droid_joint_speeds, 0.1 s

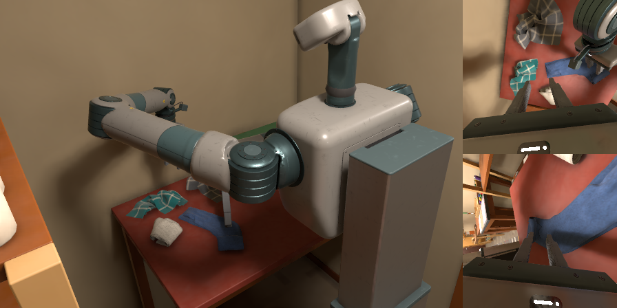R joints 58 11 -83 74 -72 81 -3, 450 91 47, -64 39 -67, 57 -35 -74, 35. L joints 98 26 -110 83 -81 75 -14, 688 159 212, 0 0 -100, -93 -37 0, 49. Torso joints 795. Base. Camera -520 660 980, 73 -46 -50, -56 -82 -7

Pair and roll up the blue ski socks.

[0.23, 0.08, -0.14, 0.56, -0.36, -0.16, 0.56, 0.68, 0.00, 0.00, 0.00, 0.00, 0.00, 0.00, 0.00, 0.61, 0.000, 0.000, 0.000, 0.00]
